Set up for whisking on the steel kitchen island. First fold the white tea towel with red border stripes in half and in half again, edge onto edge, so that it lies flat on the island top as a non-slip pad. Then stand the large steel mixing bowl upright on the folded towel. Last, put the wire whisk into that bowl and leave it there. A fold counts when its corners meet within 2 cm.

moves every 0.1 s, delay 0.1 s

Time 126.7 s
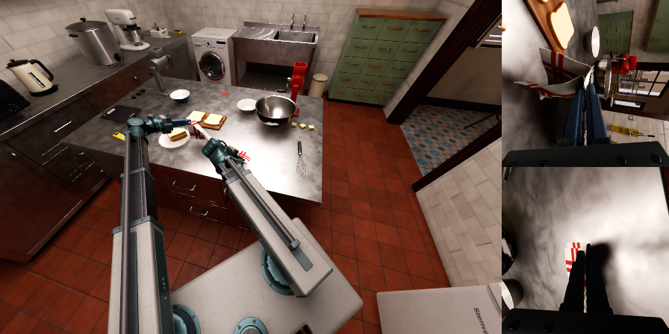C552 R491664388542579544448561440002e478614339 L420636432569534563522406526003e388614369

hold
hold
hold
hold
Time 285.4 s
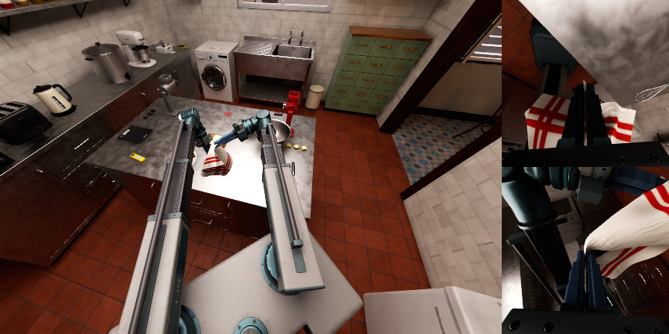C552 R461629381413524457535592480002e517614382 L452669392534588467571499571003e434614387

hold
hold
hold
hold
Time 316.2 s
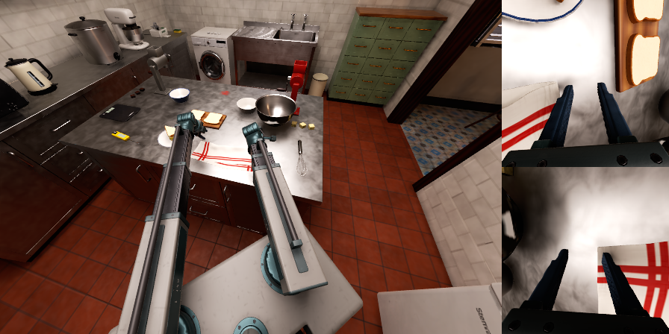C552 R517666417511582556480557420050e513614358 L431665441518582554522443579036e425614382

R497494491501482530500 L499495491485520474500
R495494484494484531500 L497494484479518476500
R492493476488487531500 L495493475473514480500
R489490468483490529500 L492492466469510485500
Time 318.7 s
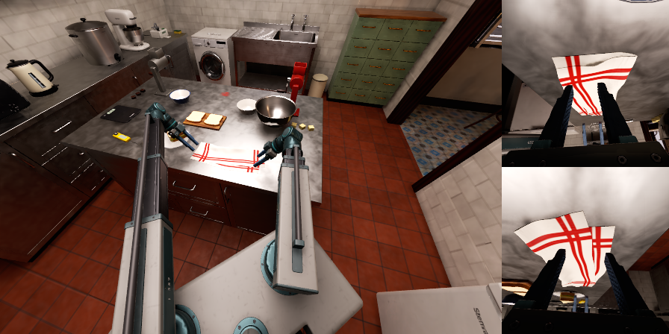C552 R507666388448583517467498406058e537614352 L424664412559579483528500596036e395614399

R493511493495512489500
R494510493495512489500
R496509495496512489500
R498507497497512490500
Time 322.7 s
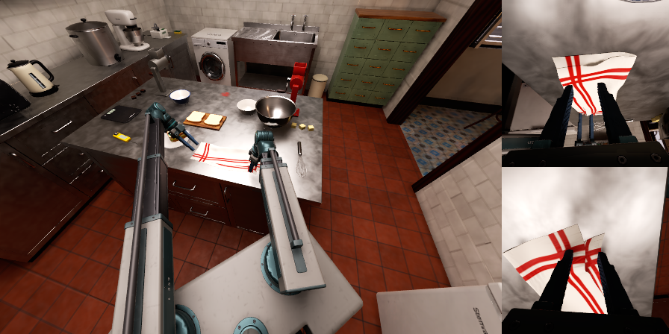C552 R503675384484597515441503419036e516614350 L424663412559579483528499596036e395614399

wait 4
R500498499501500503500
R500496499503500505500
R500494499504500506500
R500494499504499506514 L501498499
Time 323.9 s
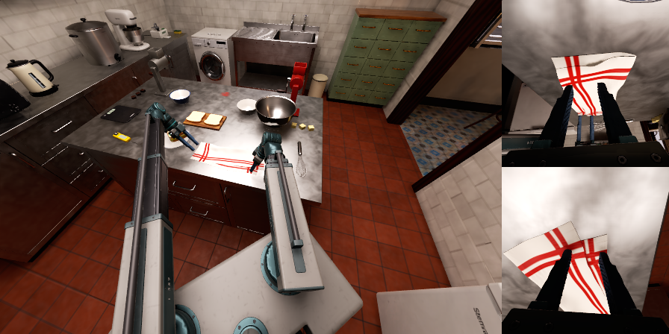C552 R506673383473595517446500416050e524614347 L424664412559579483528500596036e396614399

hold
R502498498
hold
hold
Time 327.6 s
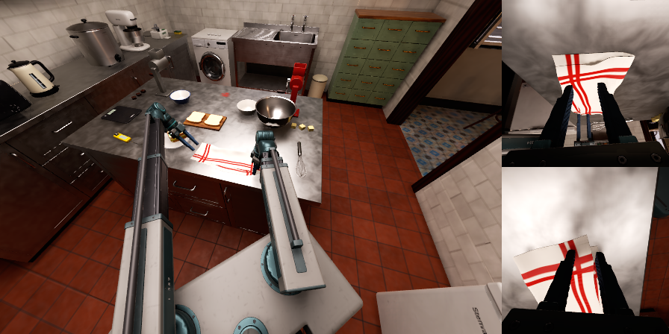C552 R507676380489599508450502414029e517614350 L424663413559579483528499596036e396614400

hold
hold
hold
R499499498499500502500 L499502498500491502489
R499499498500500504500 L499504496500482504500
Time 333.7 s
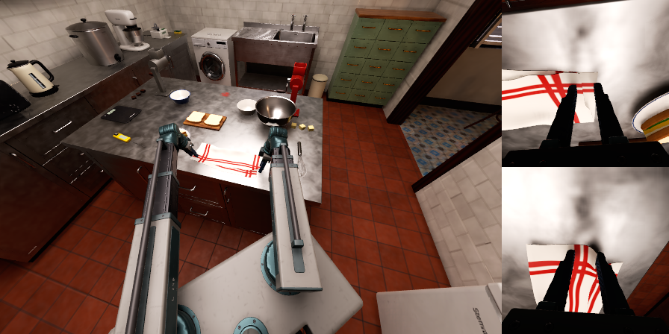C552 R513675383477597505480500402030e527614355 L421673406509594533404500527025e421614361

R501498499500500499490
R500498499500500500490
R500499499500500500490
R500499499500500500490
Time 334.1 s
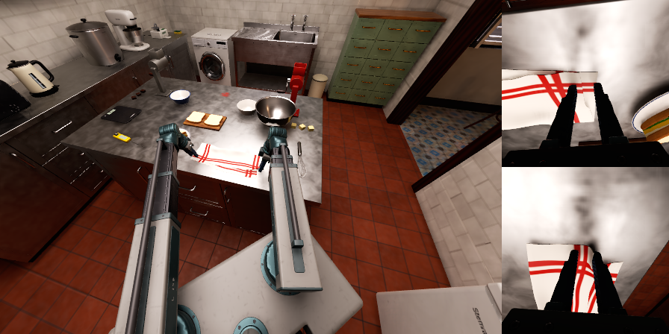C552 R513675383478597505480500402020e527614355 L421673406509594533404500527025e421614361

R500499498500500500493
R500499498501500500494
R500499499501500500494
R500499499500500500494
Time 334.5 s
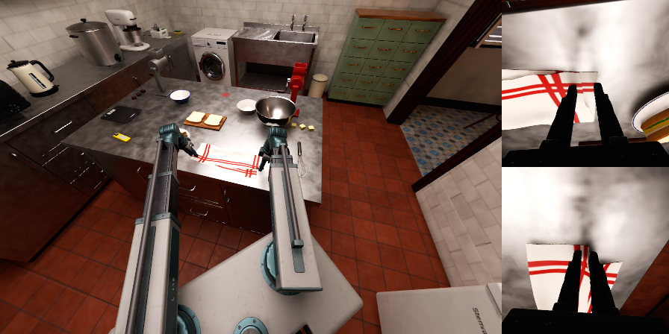C552 R513675383478597505480501402011e527614355 L421673406509594533404500527025e421614361

hold
hold
R500498499
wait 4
L500501499496500499500
L499504499491500499500
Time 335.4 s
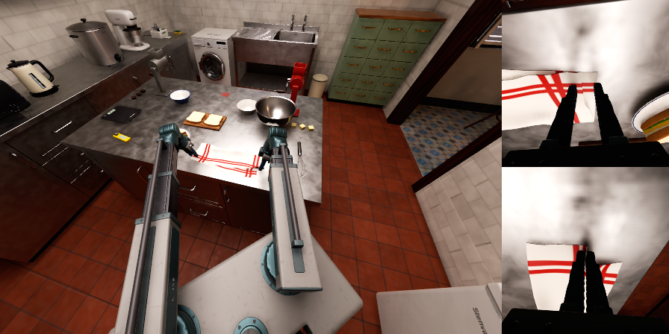C552 R513675383478597505480500402002e527614355 L421673405509594532404501527025e421614362

L499504500490500500500
L500503499491500501500
L500502499493500502500
L500501499494500502500
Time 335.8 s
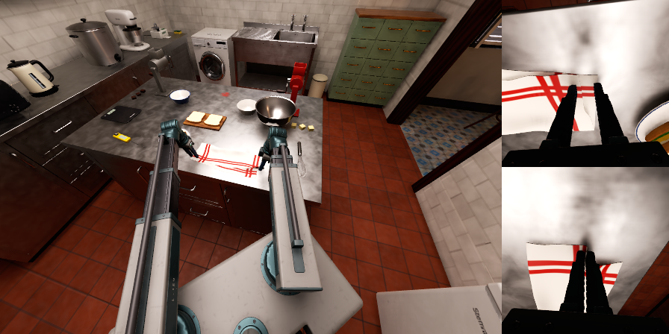C552 R513675383478597505480500402002e527614355 L421675406509598519404504526025e421614370

L500500499496500501500
L500500499497500501500
hold
hold
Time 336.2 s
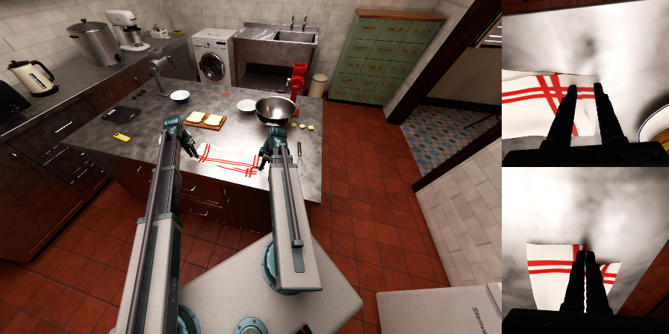C552 R513675383478597505480500402002e527614355 L420676406507599513404503526025e421614373

R499497501501501505500
R497493502502502510500 L500500499500500500494
R495491503502501512500 L499500499
R493490504502500511500 L498500500500500499490
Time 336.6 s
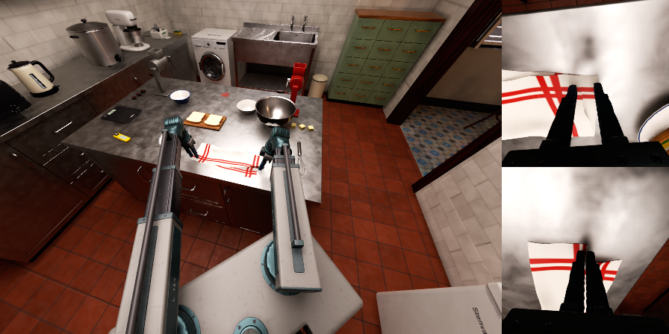C552 R512673384469595507479500402002e531614355 L420676406507599513404503526025e421614373

R492490505503500511500 L497500500
R492489506503500510500 L496500500500500499493
R492489506502500510500 L496500501500500499500
R492489505502500509500 L496500501499500498496
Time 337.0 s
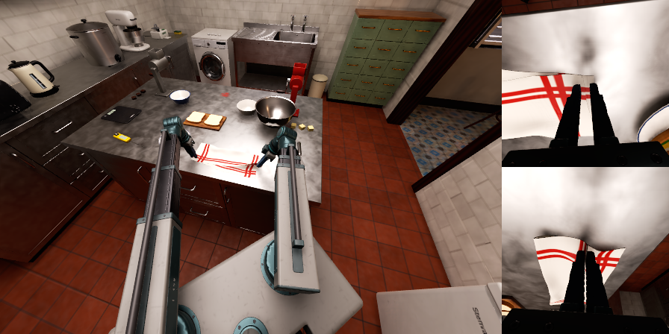C552 R509669386452587511479500402002e536614355 L420676406509599513404505526012e420614374

R493490505502500508500 L495499501
R494492505501500506500 L496499501500500498500
R496494504501500504500
R498496502501500503500
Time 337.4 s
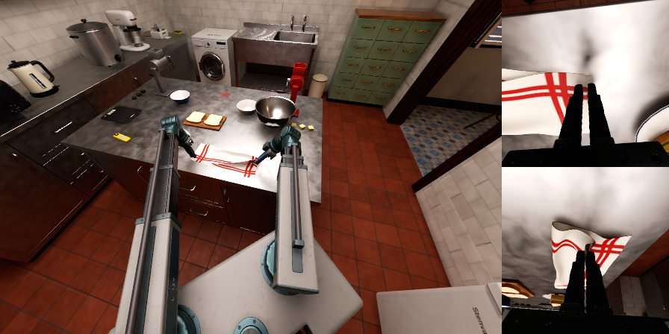C552 R507666388445582512479500402002e538614356 L419676406512599512404508526007e418614375

hold
hold
R499499499
hold
L498499500
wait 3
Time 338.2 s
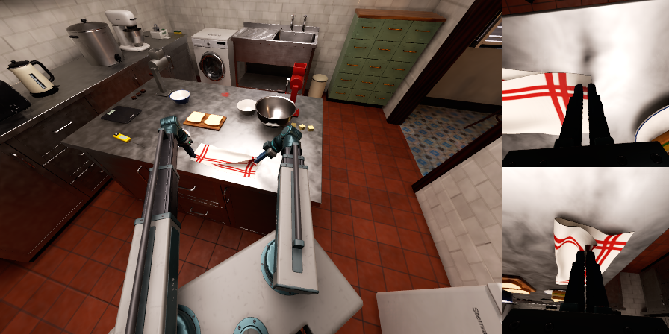C552 R507665388443582513479500402002e538614356 L419676406512599512404508526007e417614375

R499499495
R499500489
R499502484498500498500
R498505482497500496500
R498507482496500494500
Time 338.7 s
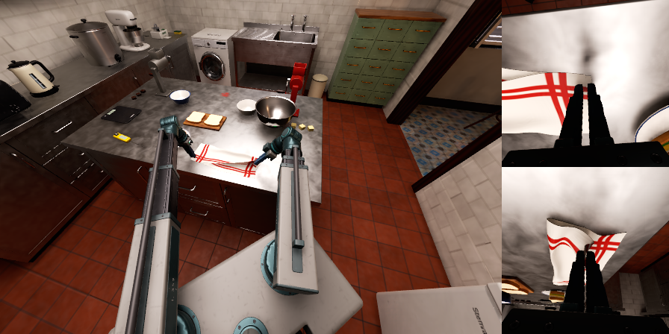C552 R506666383445583511479499402002e537614351 L419676406512599512404508526007e417614375

R498509483496500492500
R499511486496500490500
R499511488495500489500
R499510491496499489500
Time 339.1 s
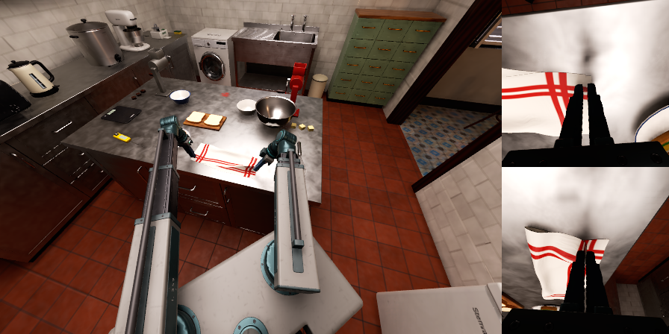C552 R506670377456590506478496402002e530614348 L419676406511599512404508526007e417614375

R499508493497499490500
R499505496498499492500
R499503498499500495500
hold
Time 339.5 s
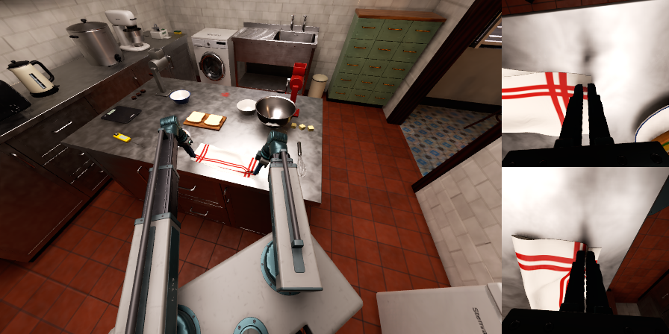C552 R506673374469595502479495402002e525614349 L419676406512599512404508526007e417614375

R499500499500500499500
hold
hold
hold
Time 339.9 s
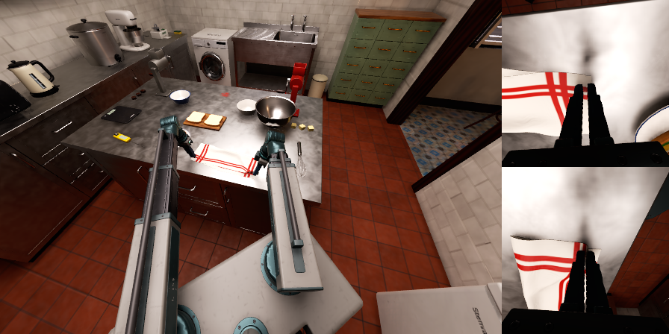C552 R506674374470595502478495402002e524614348 L419676406512599512404508526007e417614375

hold
R500499500
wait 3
R500499498500500501500
R501498496499500502500
R502498495
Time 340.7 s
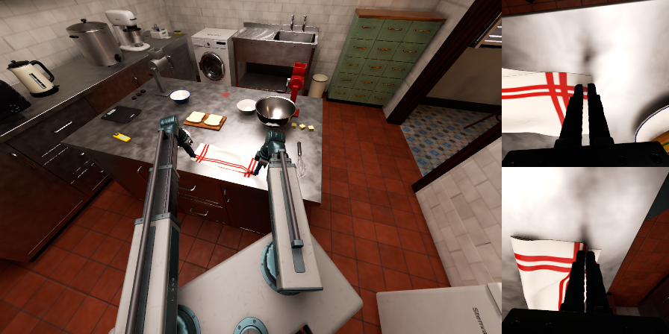C552 R506674374469595501478494403002e525614348 L419676406512599512404508526007e417614375

R502499496499500500500
R502499496
hold
hold
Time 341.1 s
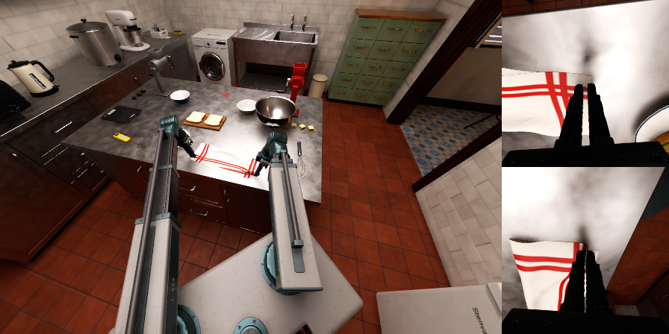C552 R507673372469595500478493403002e526614347 L419676406512599512404508526007e417614375

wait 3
R497499500
R495499502
R494499502
R495500502500500500510
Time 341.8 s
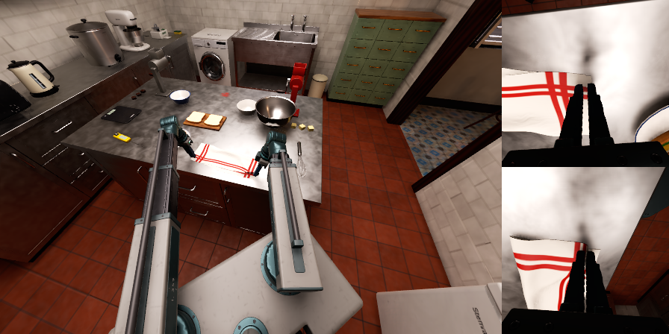C552 R505674373469595500478493403002e525614348 L419676406512599512404508526007e417614375

R496499499498500500500
R497499496497500500520
R498499494497500501500
R498499493497500501530
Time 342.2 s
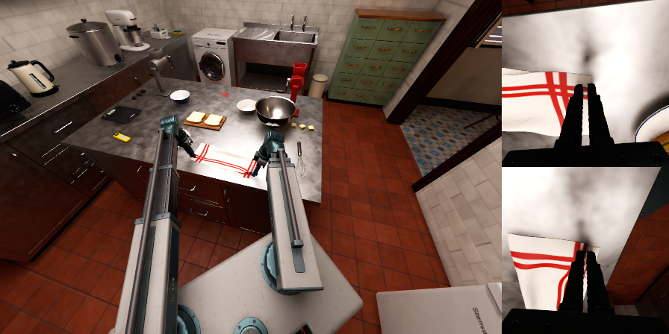C552 R504673372469595497478490403018e524614349 L419676406512599512404508526007e417614375

R498499493496500500500
R498499494496500500500
R499498496498500501500
hold
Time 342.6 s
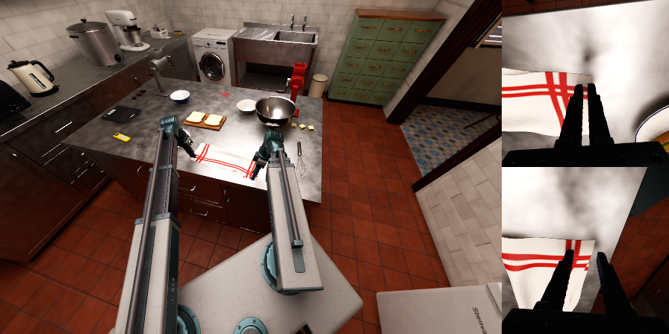C552 R503673370468594493479485403034e524614349 L419676406512599512404508526007e417614375

R499497499500500503500 L498499500503500500500
R498495500500501505500 L498497500506500499500
R498493502501501508500 L499495500510499497500
R497490503503501509500 L500491500513499496500
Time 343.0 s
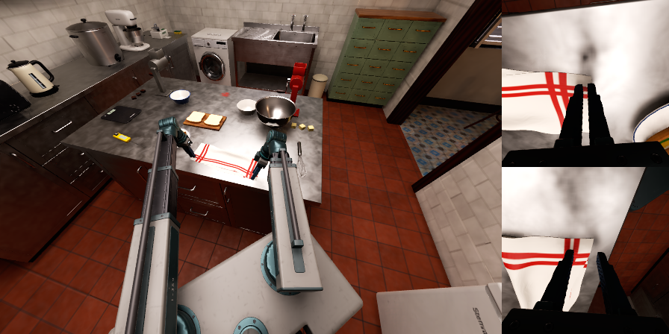C552 R503672370461592493479484404034e527614349 L418675406513597519404508526006e416614370

R496490503504502509500 L500488499515499496500
R495490503504502508500 L500487498515499496500
R496492504502501506500 L500489498512499497500
R498494503501500504500 L500492499508499498500
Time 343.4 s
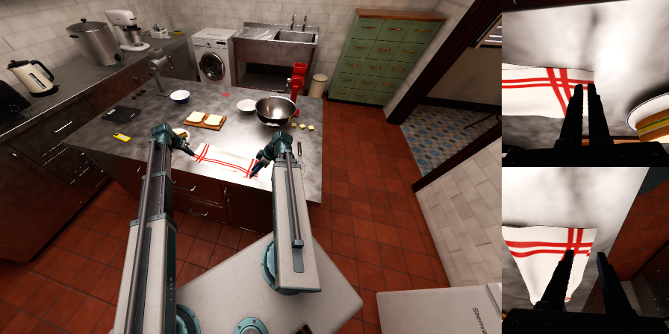C552 R501668372450587499478486403034e531614348 L418671406518591538404508527006e415614358

R499496501501500502500 L500495500
hold
L500498499501500500500
hold
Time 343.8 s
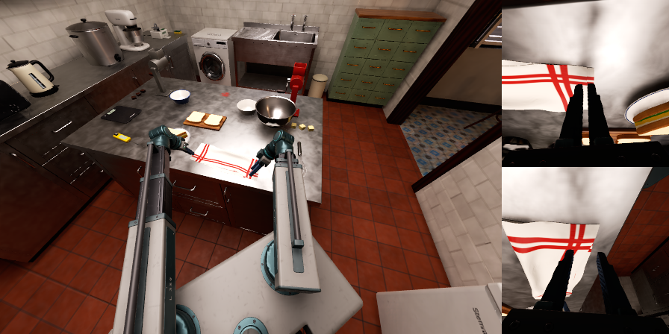C552 R501668372449586499479486403034e531614348 L418670406519589542404508526006e414614356

hold
R488501503500502498486
R475503507501505496500
R463504510502508495500
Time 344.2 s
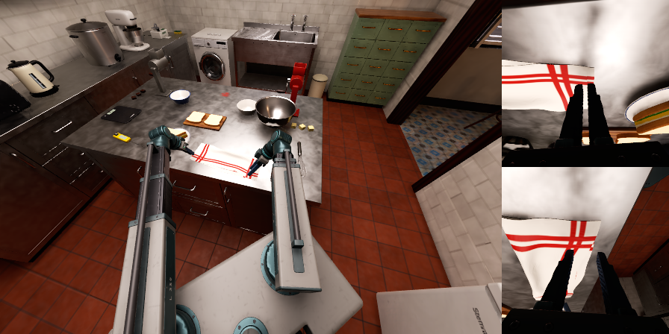C552 R496669374451587501475487404034e526614348 L418670406518589542404508526006e414614356

R456505512503509494500
R453504514504510493500
R453504514504510494500
R453502513504510494500
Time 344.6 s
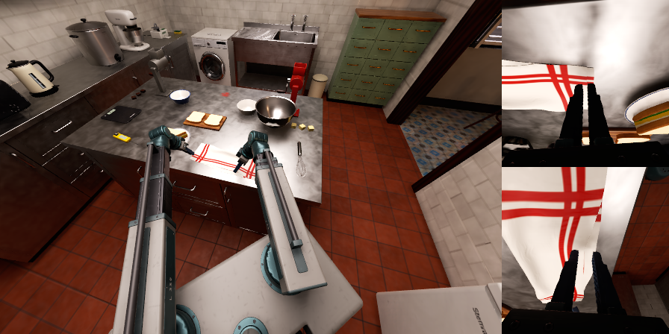C552 R476671380461591512461495408020e506614349 L418670406518589542404508526006e414614356

R454501513504509495500
R463500510504508496500
R473499507503506497500
R486499503
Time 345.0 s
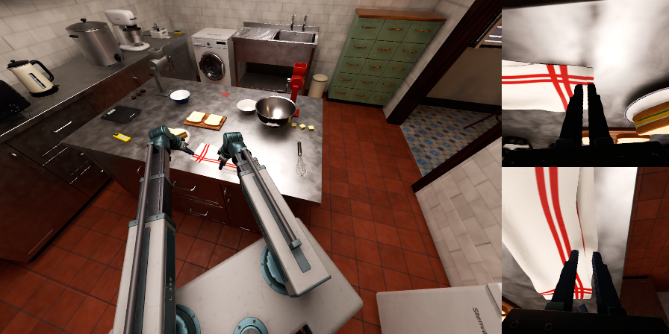C552 R460672385470593521450503413020e489614349 L419670406519589542404508526006e415614356

hold
hold
hold
hold
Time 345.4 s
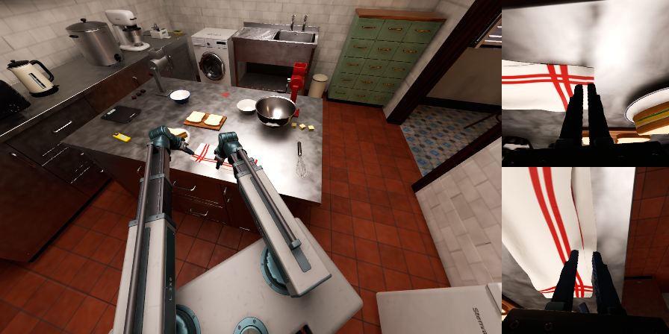C552 R459672386470593521450503414020e488614350 L419670406519589542404508526006e414614356

hold
R500502498498501496500
R500506498495501491500
R499507499494501489500
R499505499495500490500
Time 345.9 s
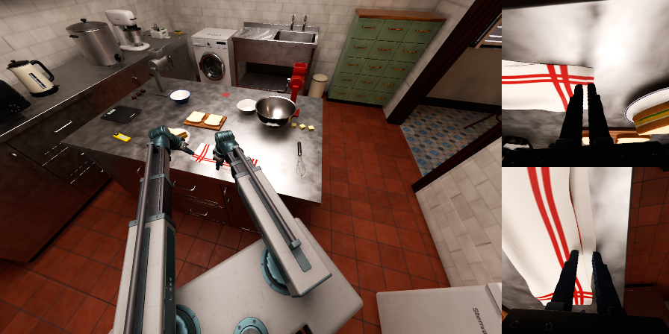C552 R459675385480597516449504414020e483614353 L419670406519589542404508526006e414614356

R500503498496500492500
R501501498497500495500
R501500499498500497500
R501500499498500498500
